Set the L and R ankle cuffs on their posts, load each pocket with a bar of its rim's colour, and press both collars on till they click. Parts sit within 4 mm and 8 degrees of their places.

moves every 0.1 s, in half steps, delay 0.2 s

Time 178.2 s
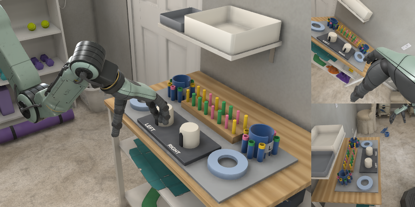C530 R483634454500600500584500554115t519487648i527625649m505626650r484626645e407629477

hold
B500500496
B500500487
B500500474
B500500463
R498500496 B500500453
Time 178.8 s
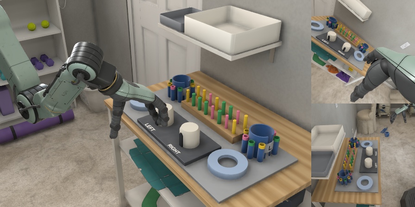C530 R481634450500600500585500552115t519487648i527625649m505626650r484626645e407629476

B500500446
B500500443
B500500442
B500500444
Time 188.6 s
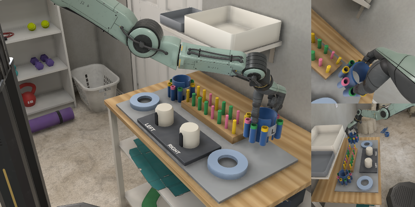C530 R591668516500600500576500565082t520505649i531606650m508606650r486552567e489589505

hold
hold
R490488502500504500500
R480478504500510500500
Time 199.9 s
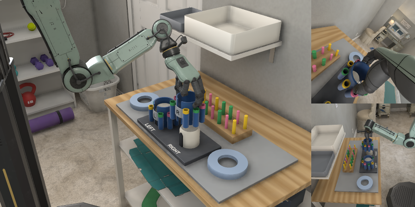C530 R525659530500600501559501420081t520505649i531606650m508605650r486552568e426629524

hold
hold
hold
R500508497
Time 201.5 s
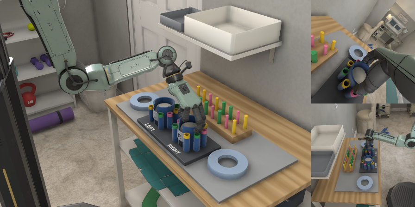C530 R526683526500600501554501416081t521505649i531606650m508605650r486552567e423630523

R500502500
Rt500523499i499489500m500488499
Rt500508500i500496500m500496500
R500500500t500499500i500501500m500501500
hold
Ri500501500m500501500
Rt500500501i500501500m500501500
R500496500t500498500i500503500m500503500
R500478500t500494500i500507500m500509500r500499504
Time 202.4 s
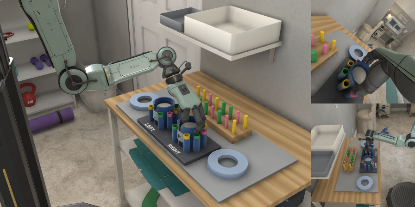C530 R526683526501600501554500416086t521502649i531607650m508607650r486552567e423630523

R504460501500498500500t499491499i500510500m500511500r500499506
R520452505500486500500t499493500r500499506
R534454507500472500500t499497500r500499506
R534464507500474500500r501499506
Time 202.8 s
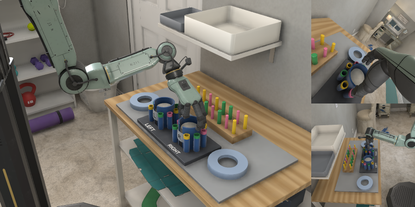C530 R526677526501600501556500417103t521495649i531616650m508617650r486551572e423630523

R526476504499482499500r501498505
R513486504499490499500
Rr500499502
hold
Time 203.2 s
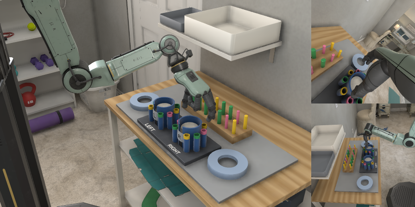C530 R533670527501600501570500428106t520493649i531618650m508619650r487549579e427629523

hold
hold
Ri498501500m499493500
Rt500498500i495504500m498468492
Rt499495499i491505499m498442467
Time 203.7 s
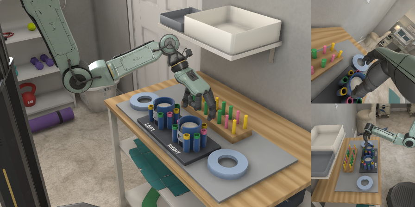C530 R533669528501600500570500428106t520493649i531618650m508618650r487548580e427629523

Rt500495499i492504499m500446447
Rt500496499i497502499m498469455
Ri497505498m501490473
Ri497502499m501499490
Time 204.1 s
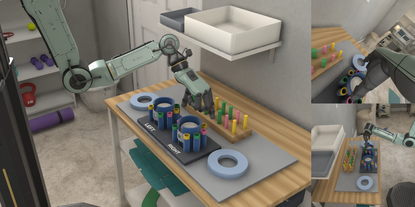C530 R533669528501600500570500428082t519488648i523622650m506557607r487548580e427629523

Rm501500495
R503500500500498500500t500502501i498493502
R510502501500492500500t500505501i499489501
R520504505500484500500t500508501i500489501
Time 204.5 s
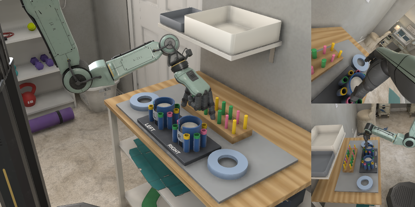C530 R533669528501600500570500429083t520487647i520625648m508553590r487548580e427629523

R527504506500480500500t500510501i500491500
R530502506500478500500t500510501i500491500
R529502504500478500500t500507500i500490500
R527504506500476500500t500505499i500489500
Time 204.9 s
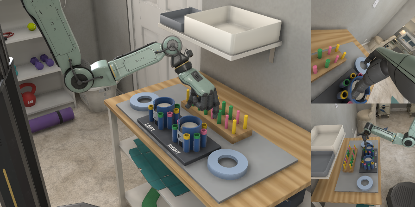C530 R538670528501600500578500438067t520496649i520611650m508553590r487548580e428629523

R529504507501476499500t500503498i500489500
R530504506501478499500t500506499i500489500
R530504506499478499500t500508500i500489500
R529504504499478499500t499510500i500489500
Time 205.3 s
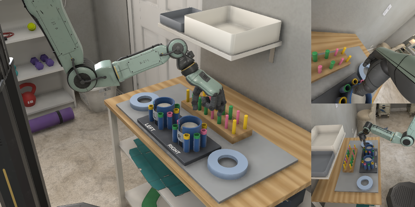C530 R544671530500600501588500453052t520504649i519597650m508553590r487548580e432628523

R529504504500478500500t500511500i501489500
R530504506500478500500t500511500i501489500
R529504507501478499500t500511500i500494500
R527502506501476499500t500511500i500496500
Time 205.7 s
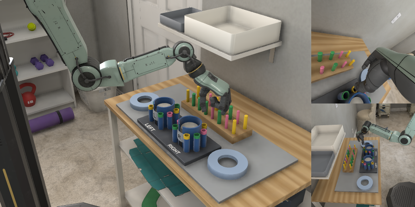C530 R551672531500600500595500469033t519516649i520584650m508553590r487548580e436627523

R529502504500476500500t500511500
R530504506500478500500t500510500
R530504506501478499500t500505499i501493498m500500499r500500499
R529504507501478499500t500500499i500499500m500499500r500501500
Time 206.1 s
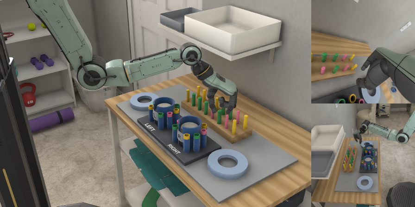C530 R557673532500600500599500487017t519529649i520578650m508553590r487548580e441625522

R529502507500478500500t500502500i500501500
R529504504500478500500t501507499i501496499m500500499r500500499
R529508504500478500500t502518496i503484495m500500496r500500496
R526512504500480500500t500499500i500502500m500501500r500499500
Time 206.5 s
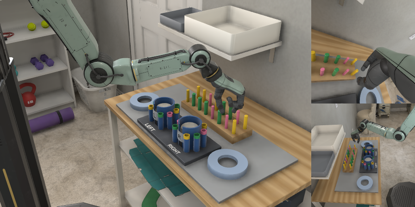C530 R564674534500600500600500504012t520533648i521577650m508552590r487549580e448623521

R520518505501484499500t499495502i498508502m500500502
R516522504501486499500
R509526502500492500500
R504524501t500501500i500499500
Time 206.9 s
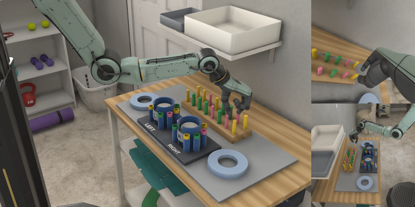C530 R569677535500600500598500518009t520536648i521576650m508553589r487548579e454620520

R501526501
R500528500
R500528500500498500500t500501500
R500524500
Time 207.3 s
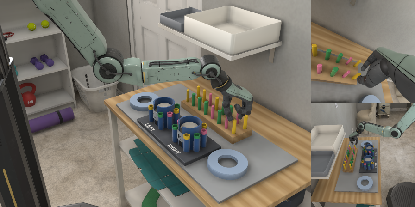C530 R570683535500600500598500521009t520536649i521576650m508552590r487548579e456619520

R500514500
hold
hold
hold
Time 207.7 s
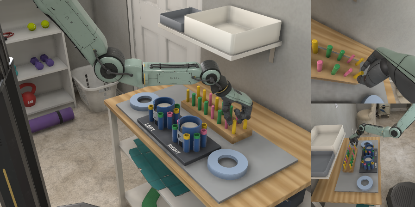C530 R570688535499600500598501522008t520537649i521576650m508552590r487548580e457618520

R500500500t500504500i500498500
R500502500t500505500i501496500
Rt500505500
Rt499505500i500496500
R500500500t500505500i500496500
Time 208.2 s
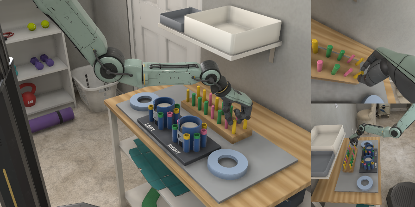C530 R570688535500600500598500521003t520540649i521573650m508552590r487548580e457618520

Rt500502499i500499499
Rt501506498i501494498m500500498r500501498
R500500500t502511496i502490496m500499496r500500496
R500494500t501512496i502488496
R500484500t501512496m500500496r500500496
